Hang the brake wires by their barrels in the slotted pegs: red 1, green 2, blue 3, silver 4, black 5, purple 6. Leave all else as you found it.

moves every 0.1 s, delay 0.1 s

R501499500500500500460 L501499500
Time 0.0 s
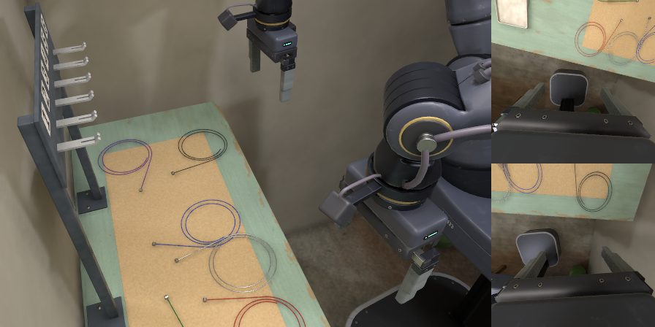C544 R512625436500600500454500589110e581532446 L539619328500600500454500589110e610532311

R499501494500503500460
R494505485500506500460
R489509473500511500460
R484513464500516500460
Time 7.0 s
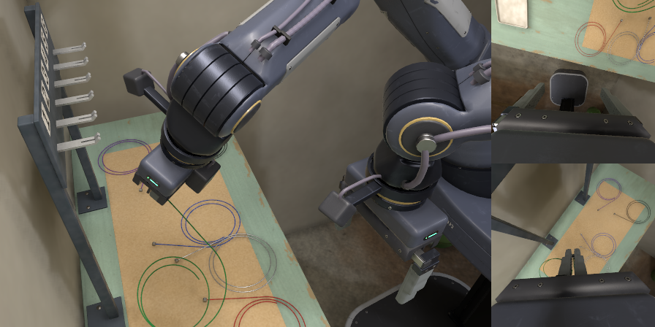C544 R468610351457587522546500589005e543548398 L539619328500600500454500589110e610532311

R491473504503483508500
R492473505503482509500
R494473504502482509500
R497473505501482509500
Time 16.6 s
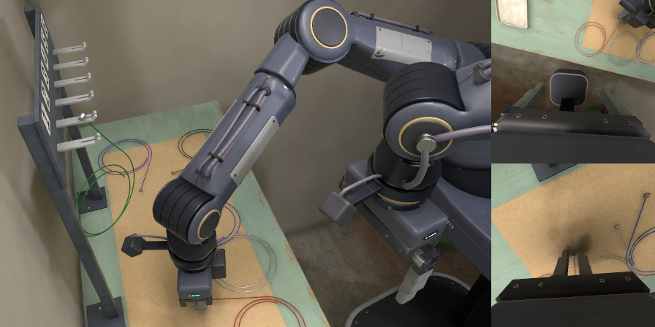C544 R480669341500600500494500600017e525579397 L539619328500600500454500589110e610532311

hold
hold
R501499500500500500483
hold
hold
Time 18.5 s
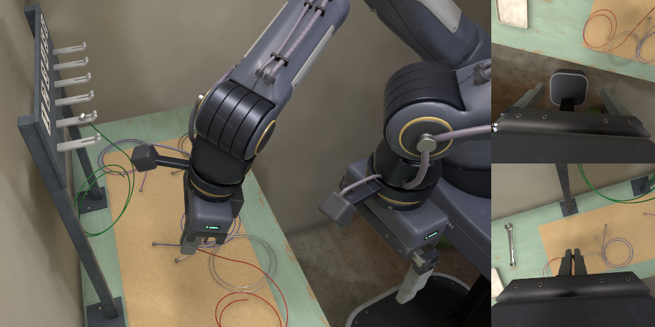C544 R477625341463593494485500599005e541549407 L539619328500600500454500589110e610532311

R489444506497495516500e519479519
R489444508497495516500
R489443508496495516500
R489442507496495516500
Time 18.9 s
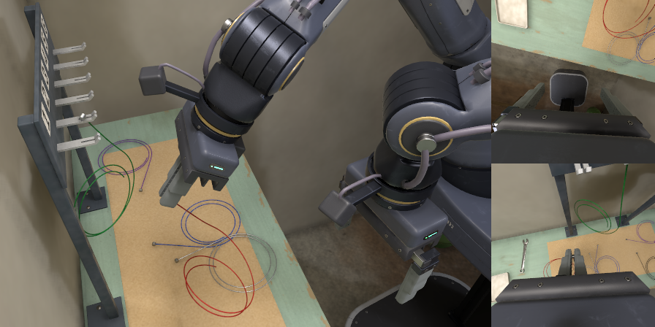C544 R472602344443581487477500597005e550540415 L539619328500600500454500589110e610532311

R486444506496495516500
R483450504495495516500
R481461502495495515500
R482474500496496512500
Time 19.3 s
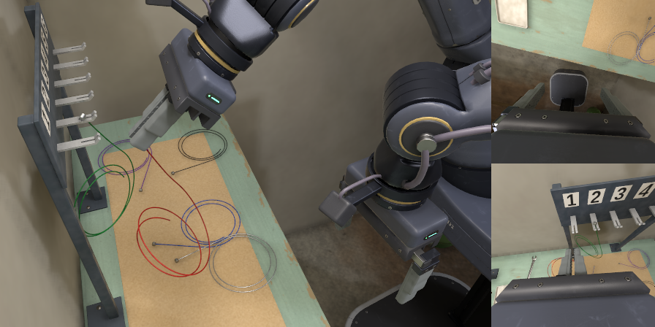C544 R466583346430568479471500596005e556536419 L539619328500600500454500589110e610532311

R485485499498498508500
R490492499498499505500
R496497499499499503500
hold
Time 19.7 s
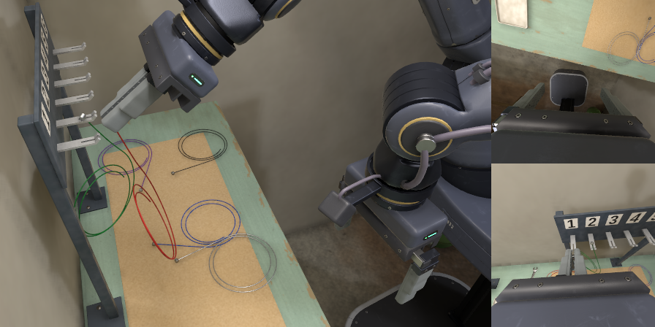C544 R460577346424559474468500595005e556536420 L539619328500600500454500589110e610532311

hold
hold
hold
hold
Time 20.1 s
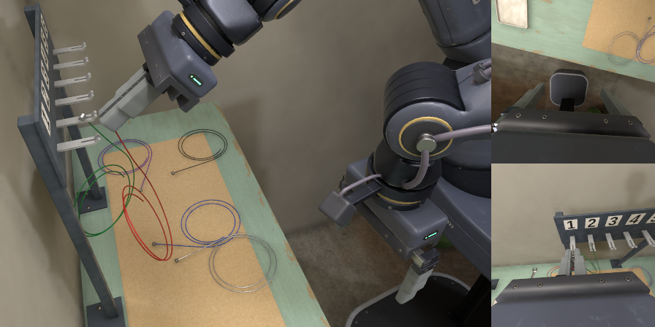C544 R460577346423559474468500595005e556536420 L539619328500600500454500589110e610532311

hold
hold
R500499499
R496501498
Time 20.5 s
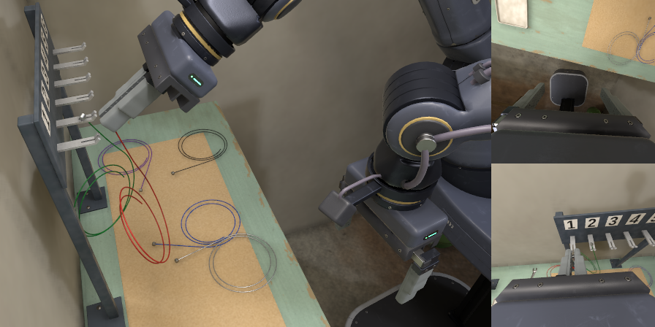C544 R460577346423559474468500595005e556536420 L539619328500600500454500589110e610532311

R492502496
R491502495
R492501496
R493500497
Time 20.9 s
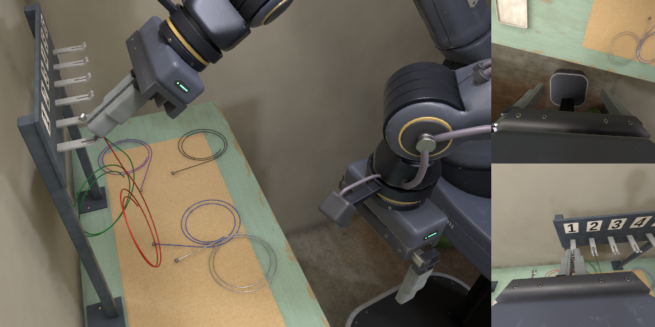C544 R456579344424559474468500595005e553538418 L539619328500600500454500589110e610532311

R493500497
R494501497
R496503498
R498503499
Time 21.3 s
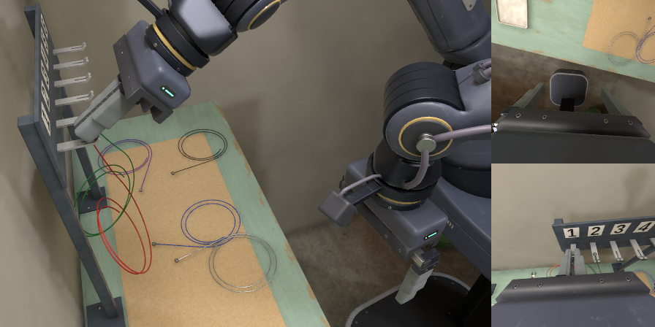C544 R453580343424559474468500595005e551540416 L539619328500600500454500589110e610532311

R499501499
hold
hold
hold
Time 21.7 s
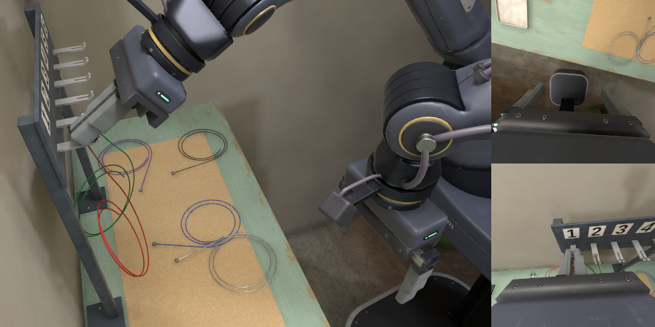C544 R452580343423559474468500595005e550540416 L539619328500600500454500589110e610532311

hold
hold
R501499500500500500512
hold
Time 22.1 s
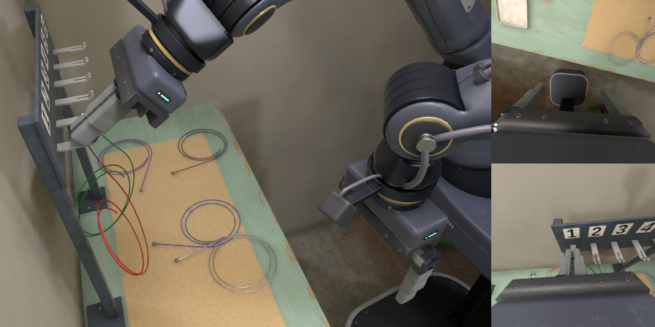C544 R452580343423559474468500595005e550540416 L539619328500600500454500589110e610532311

hold
hold
R502499500
hold
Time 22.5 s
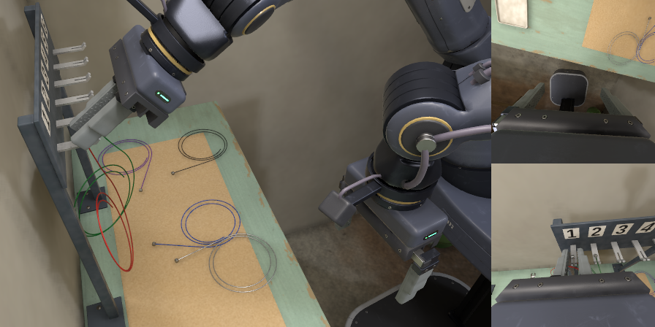C544 R452580343424559474468500595017e550540416 L539619328500600500454500589110e610532311

hold
hold
hold
hold
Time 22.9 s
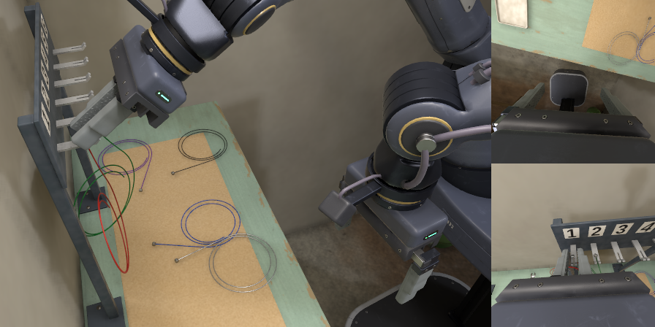C544 R452580343423559474468500595017e550540416 L539619328500600500454500589110e610532311

hold
hold
hold
R511494503500500499500e503498506
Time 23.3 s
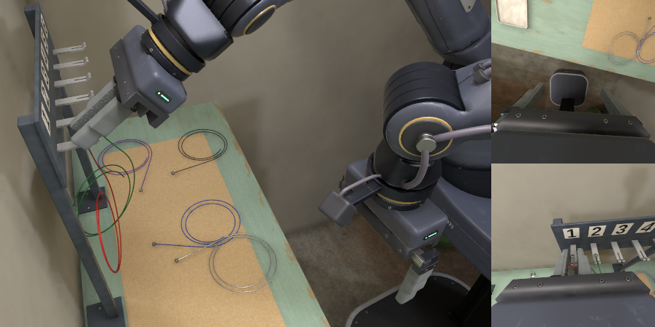C544 R452580343423559474468500595017e550540416 L539619328500600500454500589110e610532311

R522492506501499497500e509494511
R534505510503498492500e511493513
R539525511506497486500
R533543510507497483500
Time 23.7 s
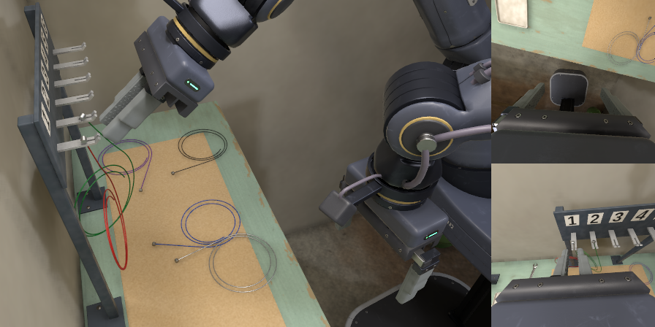C544 R464583347431568475465500594017e555538421 L539619328500600500454500589110e610532311

R525554510507497482500
R516559510507497483500
R510558510506496485500
R505557510506497486500
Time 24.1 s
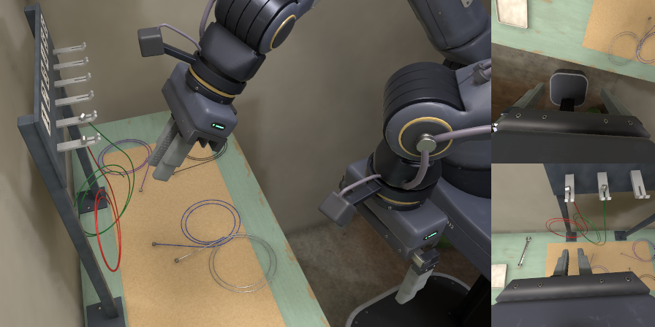C544 R471606350450584479461500592017e550541422 L539619328500600500454500589110e610532311

R503558512506497486500e473524497
R502557511506497487500e473527497
R502556512506498488500e474528495
R503556511506498488500
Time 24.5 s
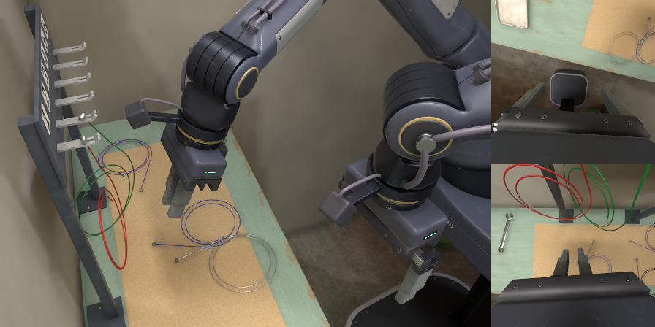C544 R472631355469594485457500590017e539552421 L539619328500600500454500589110e610532311

R504555511507497487500
R502555509508497486500
R498553508508497486500
R492543504507497488500
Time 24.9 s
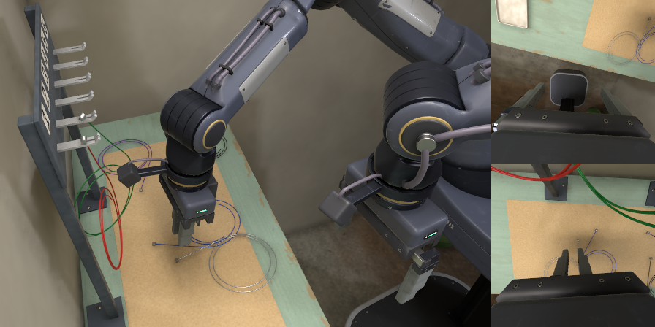C544 R472655359489599494454500589017e529567415 L539619328500600500454500589110e610532311

R489528501505498490500
R491515499504499494500
R494507500502499497500
R497501500501499499500
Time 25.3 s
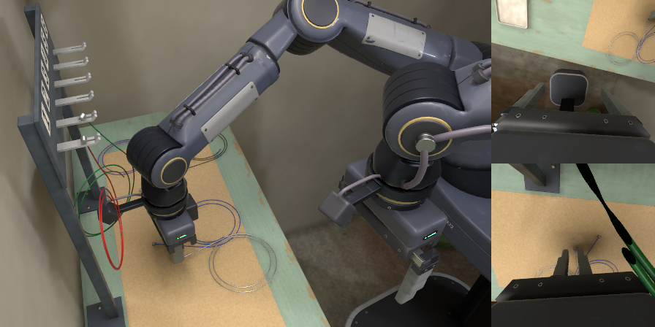C544 R468663360499600500452500588017e524577409 L539619328500600500454500589110e610532311

R499500500
hold
hold
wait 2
R500503499500498500500
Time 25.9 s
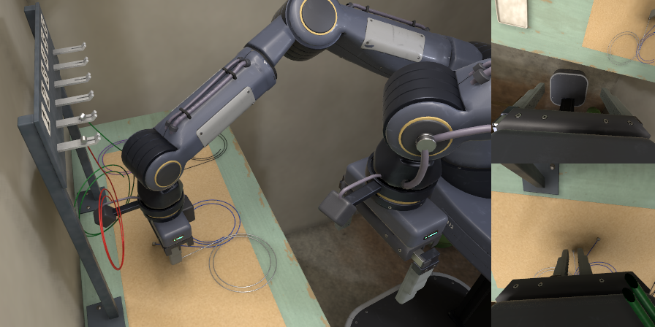C544 R467664360500600500451500587017e524579408 L539619328500600500454500589110e610532311

R500508499500496500500
R501511499500496500500
R501509500
R501507500
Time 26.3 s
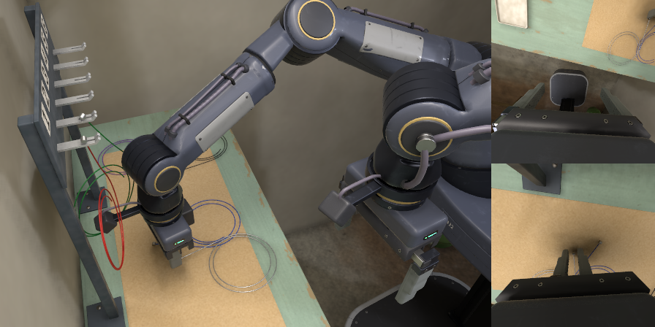C544 R467667359500600500447500585017e523581407 L539619328500600500454500589110e610532311

R501504500
hold
hold
hold
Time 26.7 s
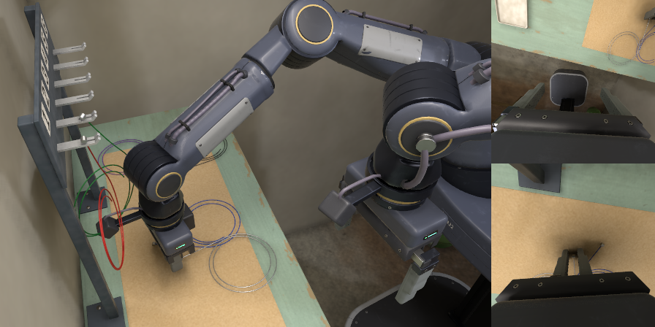C544 R467669360500600500447500585017e523582407 L539619328500600500454500589110e610532311

R501499500500500500483
hold
hold
hold
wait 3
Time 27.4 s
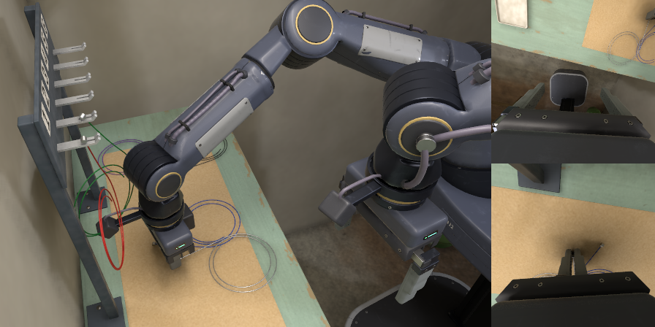C544 R467669360500600500447500585005e523582407 L539619328500600500454500589110e610532311

hold
R505498502500501500500
R511498505500503500500e500496509
R513490508499505502500
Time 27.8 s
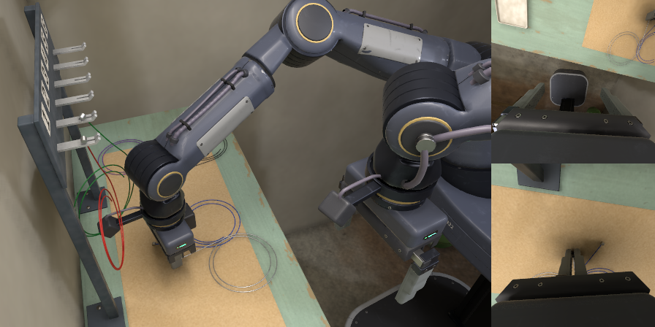C544 R468669360500600500448500586005e523581407 L539619328500600500454500589110e610532311

R510476511497506505500
R503460510496506508500
R497452506496505509500
R492448503496503509500
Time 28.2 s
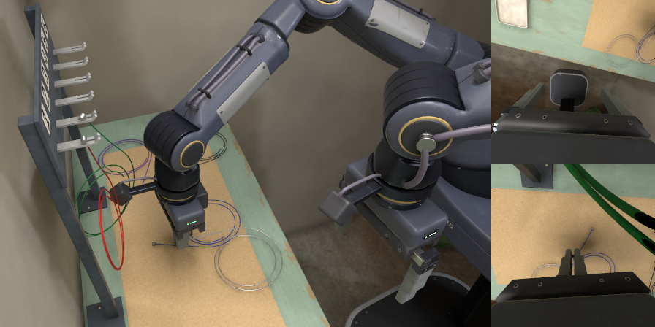C544 R470655364490599496456499590005e529567417 L539619328500600500454500589110e610532311

R490446502495502508500
R489446502495502508500
R490446502496502509500e514481510
R490446502496502509500
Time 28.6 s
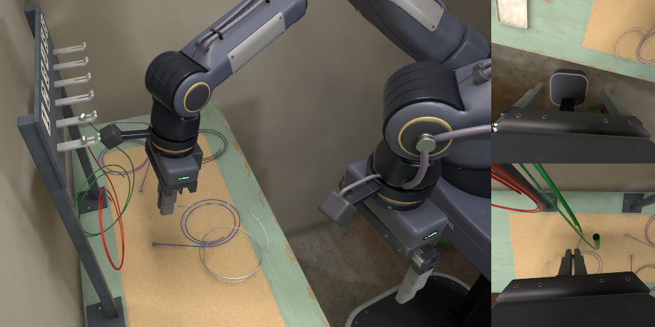C544 R465633365477597490459500591005e536557422 L539619328500600500454500589110e610532311

R490446503496502509500
R490445504496502510500
R492446505495502511500
R493447508495502512500
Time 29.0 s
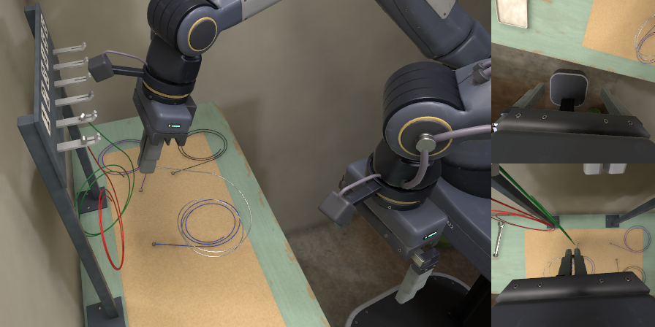C544 R461613367465593486461500592005e541551424 L539619328500600500454500589110e610532311

R494445511494502514500
R496449514494502515500
R497455516494502516500
R495462516494502517500e525486518
